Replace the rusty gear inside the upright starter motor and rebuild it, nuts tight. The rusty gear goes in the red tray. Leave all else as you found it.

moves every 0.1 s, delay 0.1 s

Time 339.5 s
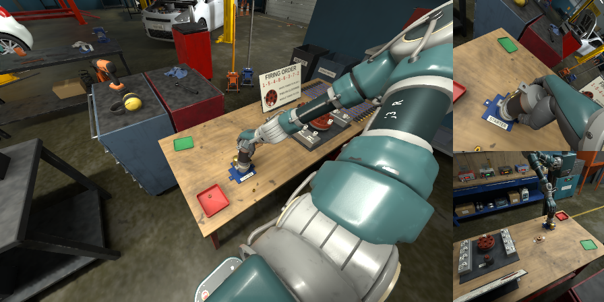C550 R522632355499600499446500584051t515516625i521583626m504582626r488574622l472577609e582518311 E462550

R500502498
R499502498
R499502499
R500503498
hold
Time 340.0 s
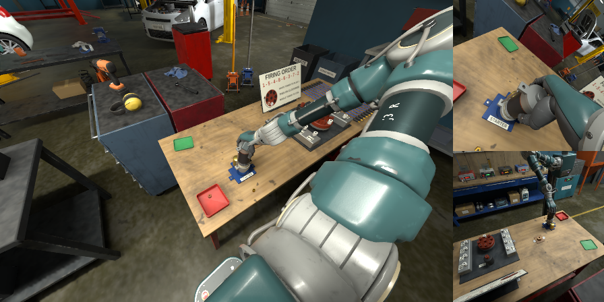C550 R522634355499600499446500584051t516516625i521583626m504582626r488574622l472577609e583521312 E462550

hold
hold
hold
R499500499
R499502499
R499503499
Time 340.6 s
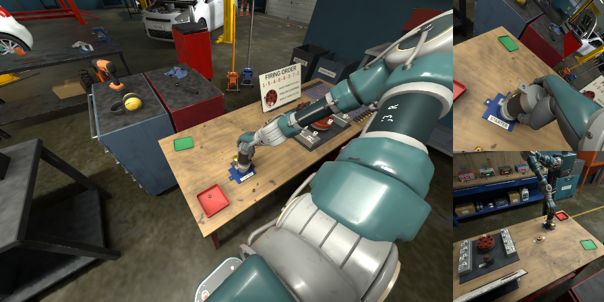C550 R522635355499600499446500584051t516516625i521583626m504582626r488574622l472577609e584522312 E462550

R499503499
R499503498
R500503498
R500503498
R500503499
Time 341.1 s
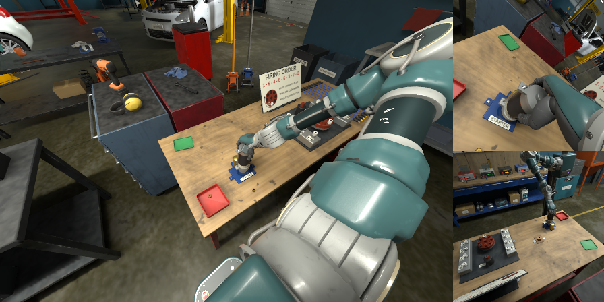C550 R522637355499600499446500584051t516516625i521583626m504582626r488574622l472577609e584525313 E462550

hold
hold
hold
hold
hold
R500503498t502527494i499481498m500490498
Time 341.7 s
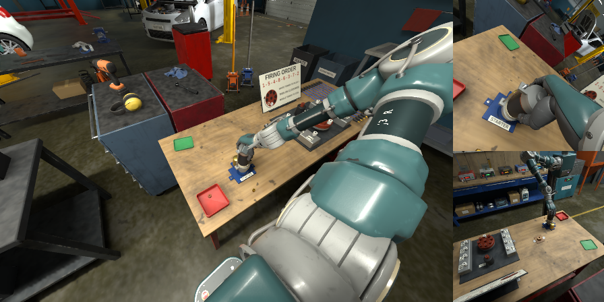C550 R522638355499600500446499584051t516516625i521583625m504582626r488574622l472577609e585527313 E462550

Rt500503500i500498500m500499500
Rt500499500i500501500m500501500r500501500l500501500
Rt500499500i500502500m500502500r500502500l500502500
Rt500499500i500502500m500502500r500503500l500503500
Rt500499500i500502500m500503500r500504500l500504500
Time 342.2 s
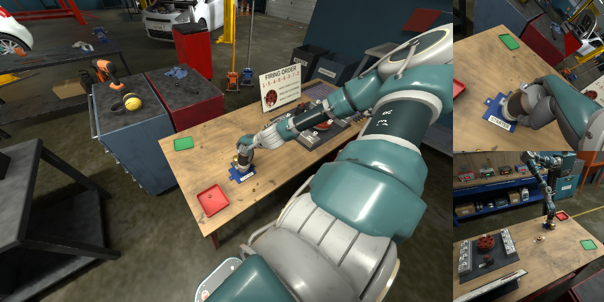C550 R522639355499600500446500584057t516513625i521585626m504584626r488576622l472578609e585527313 E462550

Rt500491499i500507500m500507500r500511500l500509500
Rt500489499i500509500m500508500r500512500l500511499
Rt500492500i500506500m500505500
Rt500498500i500501500m500500499
R500496499i500497500m500497500
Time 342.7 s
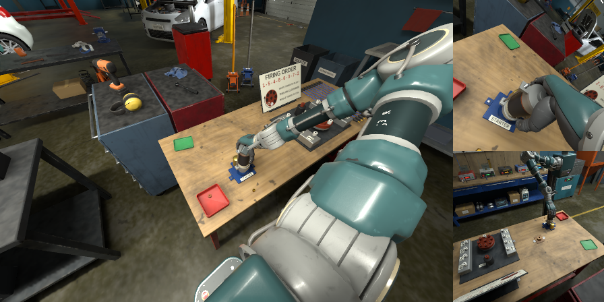C550 R522639355499600500446500584074t515503624i521594626m504592625r487589622l472590609e585527313 E462550

R500490498i500496500m500497500
R499484498i500496500
R499479498
R499472498e490470491
R499464499e486461487
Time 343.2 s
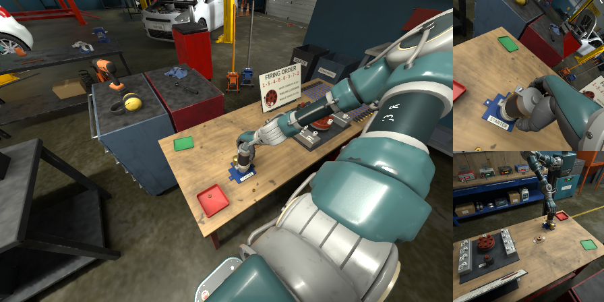C550 R522632355499600500446500584069t515504624i521589626m504589625r487589622l472590609e584521312 E462550

R499460499e484458483
R499462498e484461482
R500471498e487471485
R500484498e493485492
Re499497498
